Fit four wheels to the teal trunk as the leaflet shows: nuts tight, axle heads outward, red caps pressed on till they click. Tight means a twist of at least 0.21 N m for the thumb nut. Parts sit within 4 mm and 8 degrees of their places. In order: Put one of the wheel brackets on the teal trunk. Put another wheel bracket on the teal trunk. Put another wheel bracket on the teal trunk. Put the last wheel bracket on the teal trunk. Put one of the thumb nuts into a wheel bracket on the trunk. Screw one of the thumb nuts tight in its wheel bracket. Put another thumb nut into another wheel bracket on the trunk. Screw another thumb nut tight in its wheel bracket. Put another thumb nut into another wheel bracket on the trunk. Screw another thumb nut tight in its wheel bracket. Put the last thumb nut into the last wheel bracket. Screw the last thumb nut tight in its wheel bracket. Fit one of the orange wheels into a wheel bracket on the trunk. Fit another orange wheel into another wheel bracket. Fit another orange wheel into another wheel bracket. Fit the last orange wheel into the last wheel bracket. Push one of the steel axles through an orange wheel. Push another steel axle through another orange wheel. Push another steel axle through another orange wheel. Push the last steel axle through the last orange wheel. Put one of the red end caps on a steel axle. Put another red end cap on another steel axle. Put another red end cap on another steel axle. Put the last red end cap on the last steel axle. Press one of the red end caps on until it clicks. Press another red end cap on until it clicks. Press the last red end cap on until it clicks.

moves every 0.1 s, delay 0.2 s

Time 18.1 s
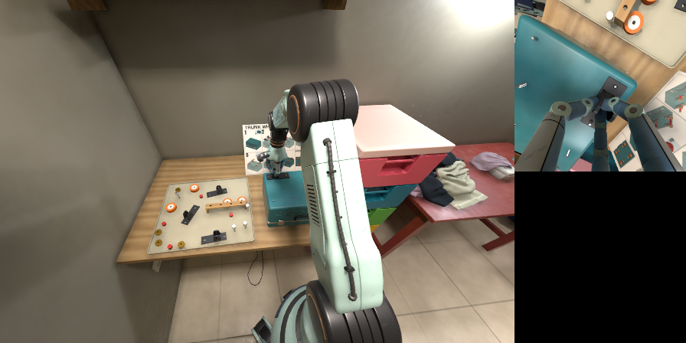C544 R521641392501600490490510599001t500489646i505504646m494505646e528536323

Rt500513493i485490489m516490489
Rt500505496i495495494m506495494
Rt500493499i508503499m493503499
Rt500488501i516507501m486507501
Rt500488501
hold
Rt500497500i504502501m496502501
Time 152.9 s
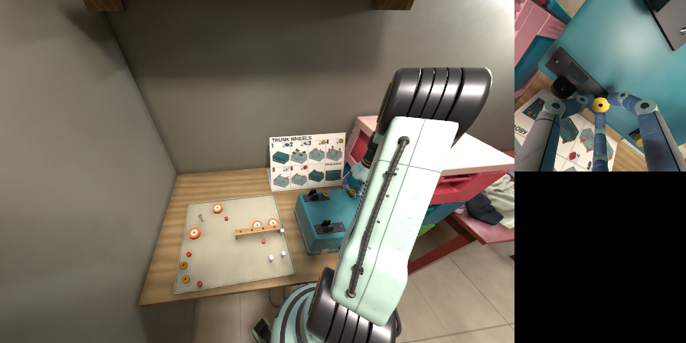C544 R604643367500600500408500460024t500481648i518510647m482510647e563529311

R500503500500510500500t500511495i490494494m513493493
R500502500500518500500t500515493i486492491m518490490
R500501500500531500500t500514494m516490491
R500500499500543500500m515490492
R500500499499548500500
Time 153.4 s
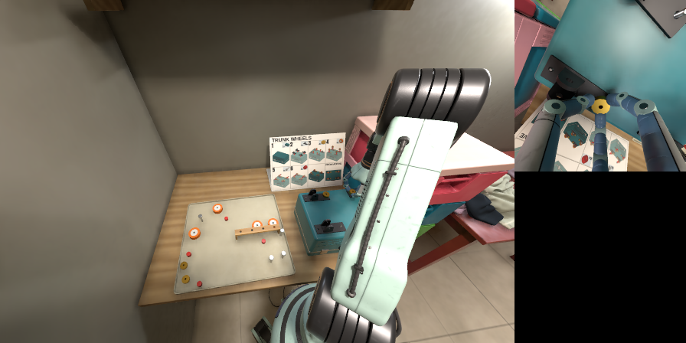C544 R604644367500600500402500481021t500482646i516509646m484510646e563529312

R500500500499549500500
R500500500500549500500
R500500500500549500500
R500500500500548500500
R500500500500549500500
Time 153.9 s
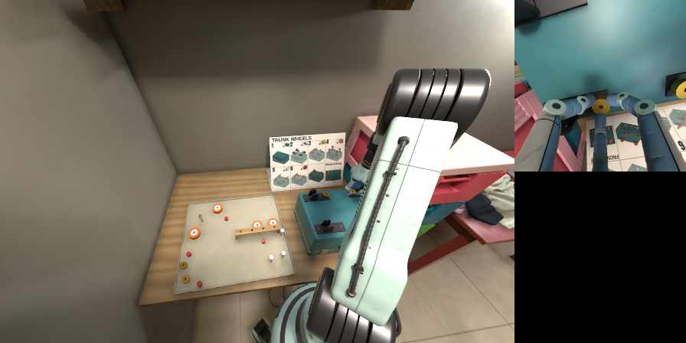C544 R604644367500600500425500566021t500483646i517510646m484510646e563529312

R500500500500549500500
R500500501499549500500
R500500501499549500500
R500500501500549499500
R500501500500549499500
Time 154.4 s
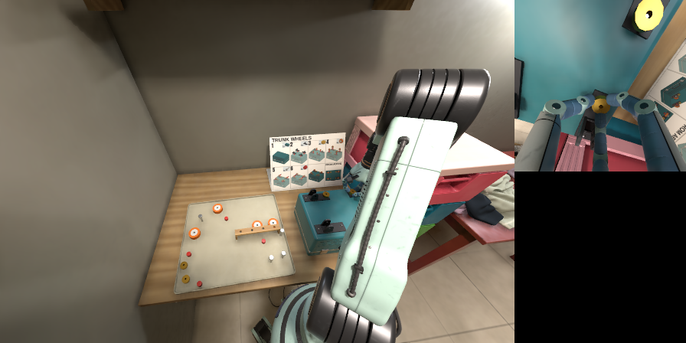C544 R604644367500600499508501600021t500482647i517509646m484510646e563529312

R500500500500549500500
R501500501500549500500
R501500501500549500500t500511495i486494494m511491494
R501500501500549500500t500513494i485493492m512491493
R501500501500550500500i484493492m512490493
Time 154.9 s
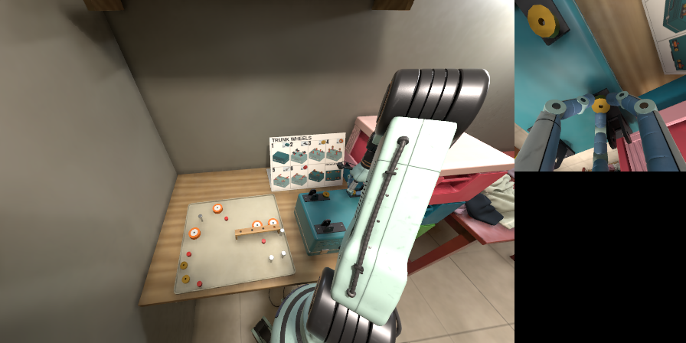C544 R604644367500600499585500553021t500482647i517508646m484510646e563529312

R501500500500549499500
R501500500500546499500i483496493m511488493
R501500499500528499500t500514494i483500494m510485493
Ri483502494m509483493
R501500499500502500500
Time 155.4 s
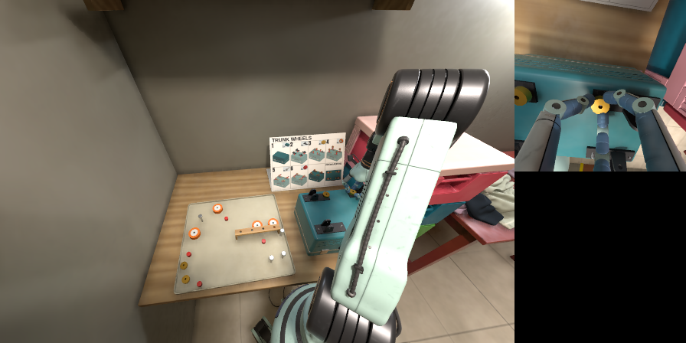C544 R604644367500600500596500473020t500482647i518503645m487513646e563529312

Rt500513494i482503493m508482493
R500500500500500500500i481504493m507481492
hold
hold
Ri482504494m509481492
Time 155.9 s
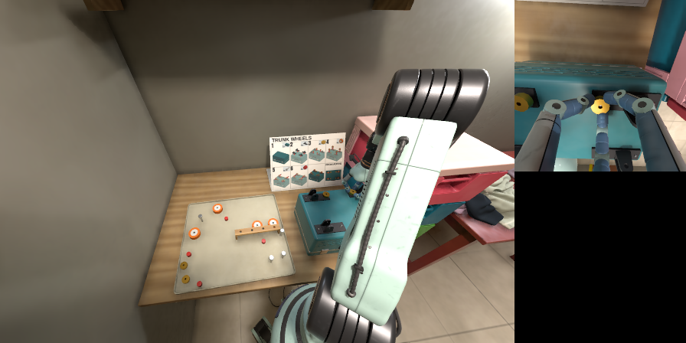C544 R604644367500600500594500465020t500482647i517504645m486512646e563529312

Rt501513494i481505494
R501500499500500500500t500510495i487500495m510490494
R501500499500499500500t500503499i495501499m503495499
R500500499500498500500t500499500i501500500m499501500
R501499499500495500500t500497500i503502500m497502500
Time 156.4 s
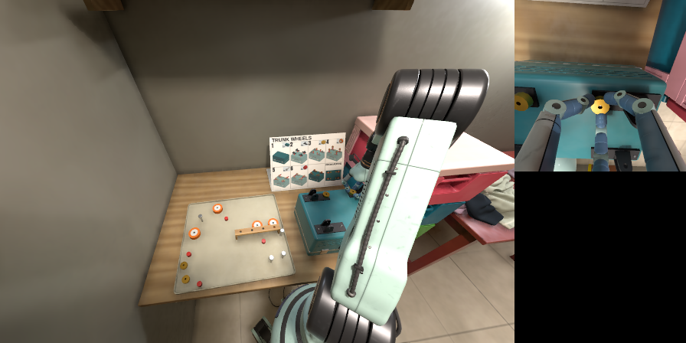C544 R604644367500600500594500466020t500482647i517505646m484511647e563529312

R501497499500489500500t500495500i504503500m495502500
R501495499500477500500t500494499i504506500m494502500
R500494499500465500500t500495499i502506500m496500500
R500495500501459500500t500498500
R500498500501459500500
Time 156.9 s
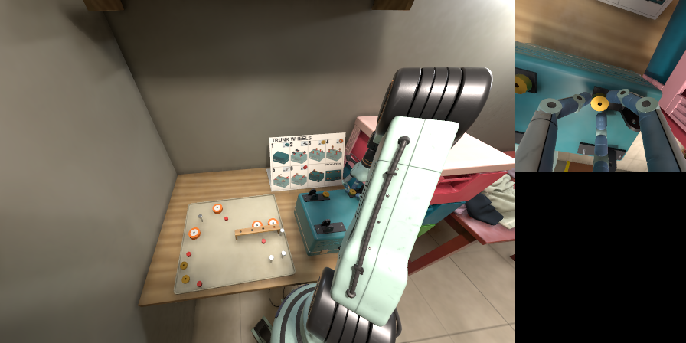C544 R604643367500600500600500494032t500476647i522508646m479514647e563529311

R501500500500459500500
R501502500500461500500i500501501
R500502500500476500500
R500500500500492500500
hold
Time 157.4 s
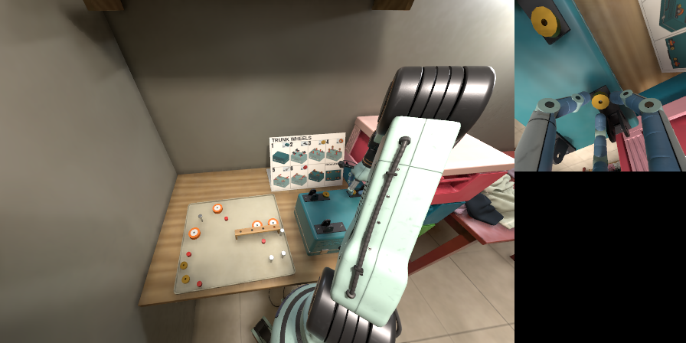C544 R605642367500600501578499562035t500475647i522512646m478513647e563528311

R500500500
Rt500506500i495497500m504497500
R498503501
R498504502t500506500i495497500m504497500
R498504501t500506500i494497500m505497500
Rt500501500i495497500m505497500
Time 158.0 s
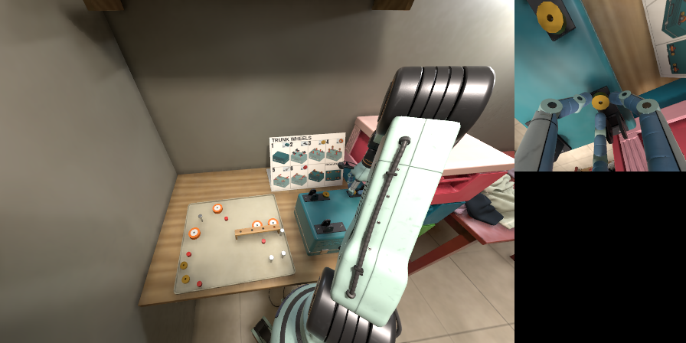C544 R604642367500600501576499565030t500477647i520511647m480512647e563528311

R500502500t500502499i498499499m502499499
R501503500t500511494i486492492m514492492
Rt500522489i475486483m525486483
R500502500499501500500t500528484i468482475m532482476
R500501500500507500500i469483476
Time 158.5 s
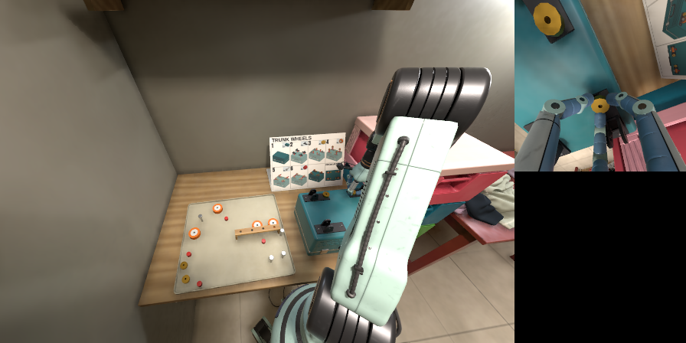C544 R604644367501600501576499565023t500480647i517509648m482510647e563529312

R501501500500514500500t500525485
R501501500500517500500i469484477
R500501500500517500500i468486477m530480477
R500500500500518500500
R500500501500518500500i466489477m528477477
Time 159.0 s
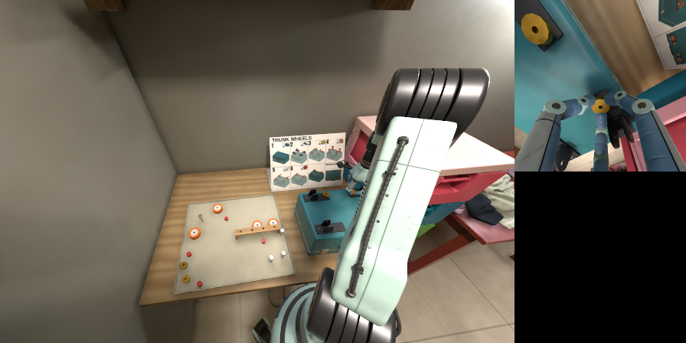C544 R604644367500600500585500553019t500483646i516506646m485511646e563529312

R501500501500518500500
R501500500500518500500i465492477m525474477
R501500500500518500500i464494477m524473477
R501500501501517500500i463496477m523471477
R500500501501513500500
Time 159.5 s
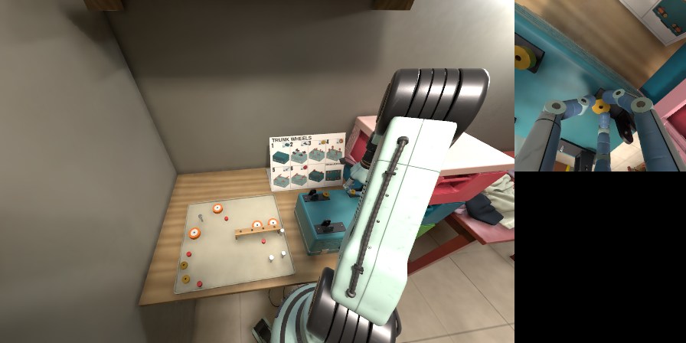C544 R604644367500600500598500519019t500484646i518502645m488515645e563529312

R500500500500508500500i463498478m522469478
R500500500500499500500
Rt501524486i462499478m521468477
hold
Rt501524486i462500478m521467476
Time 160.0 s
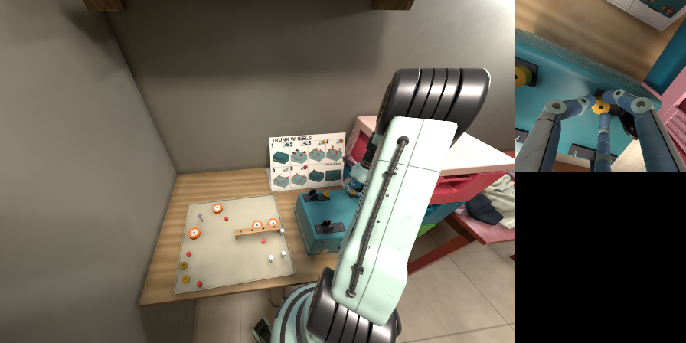C544 R604644367500600501600500502019t500484646i517502645m488515645e563529312

hold
Rt501520489i468501483m518471481
Rt500508496i489497495m509491495
Rt500499500i501500500m500501500
Rt500497500i503501500m498501500
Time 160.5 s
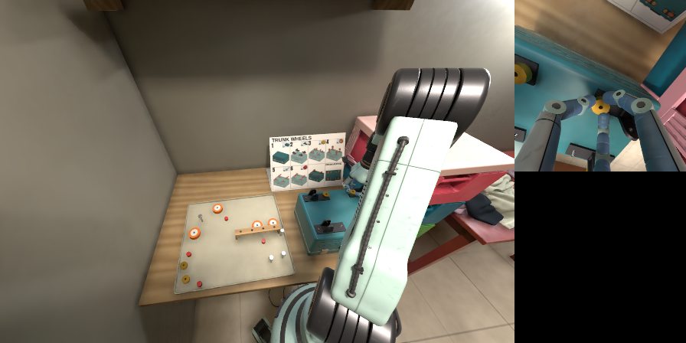C544 R604644367500600501600500504019t500484646i517503645m487514646e563529312

Rt500495500i503503500m496502500
Rt500494500i504506500m493500500
Rt500494501i504507501m492498501
Rt500497501i501507501m495497501
R500499500m498497501
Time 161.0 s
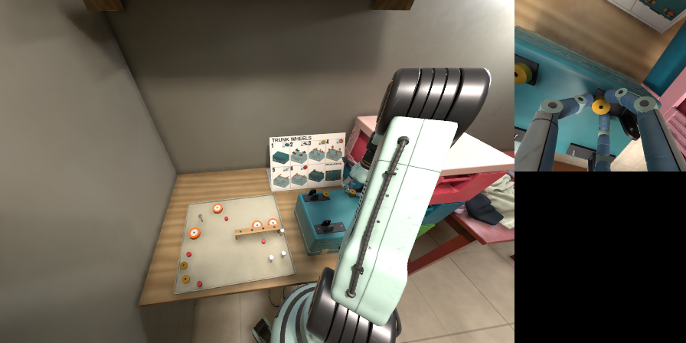C544 R604644367500600501600500503027t500480646i521504646m485517646e563529312

R500491500
R499481500500499500500
R488476495500494500500m500499500
R475476489500488500500
R463478484500482500500
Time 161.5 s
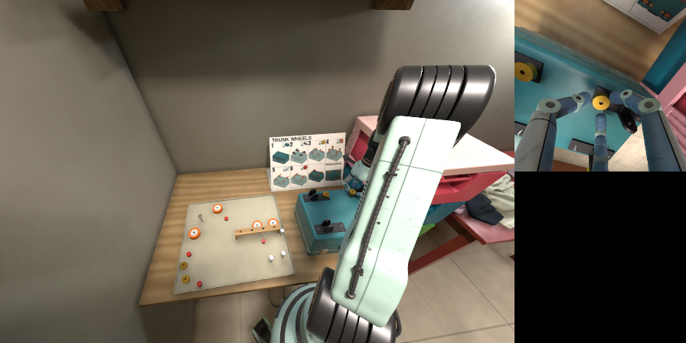C544 R603640367500600501600500504034t500475647i522512647m479513647e562527310

R456482481500479500500
R452487480499478500500
R452491480499477501500
R452494479499475501500
R451496479499475501500
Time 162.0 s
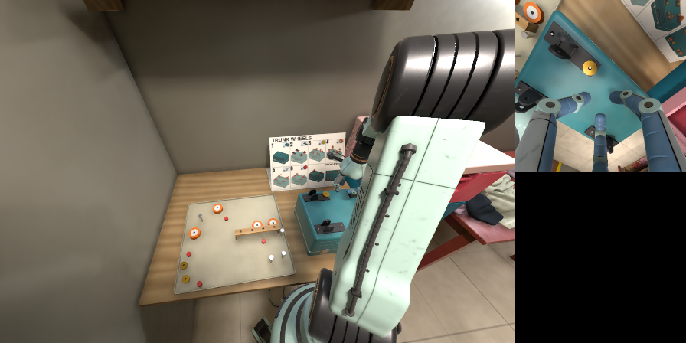C544 R583630358501600501593499536034t500475647i522512647m479513647e548517296

R450498479500474501500
R451500479500472501500
R450501479499471501500
R451502479499470501500
R451504479499468501500
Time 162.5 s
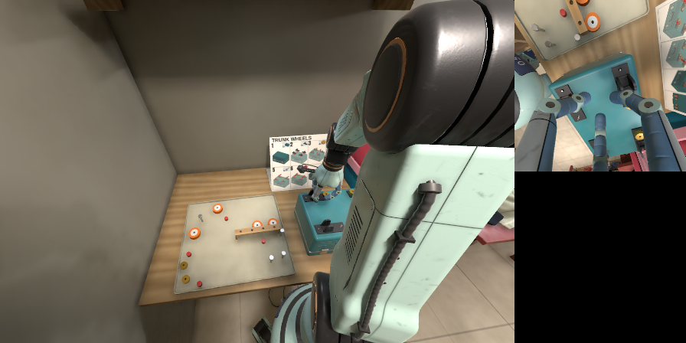C544 R559628348501600501569499573034t500475647i522512647m479513647e537512280

R451506479499467501500
R450507479499467501500
R450507479500466501500
R452509480500465501500
R451510479499464501500
